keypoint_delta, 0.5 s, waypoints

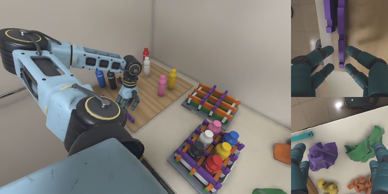R 423 290 -180, 0 100 0, -47 0 88, 112, tips 19 -66 131, 19 66 131, -19 66 131, -19 -66 131. L -90 492 418, -16 98 -14, 74 21 64, 19, tips 19 18 131, 19 -18 131, -19 -18 131, -19 18 131. Base. Head 62 45. Camera 1454, 0 71 71, 100 0 0

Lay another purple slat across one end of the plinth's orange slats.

R500500500 L495544498504501503499499496t500501500i500499500m500500500r500500500 B500500500
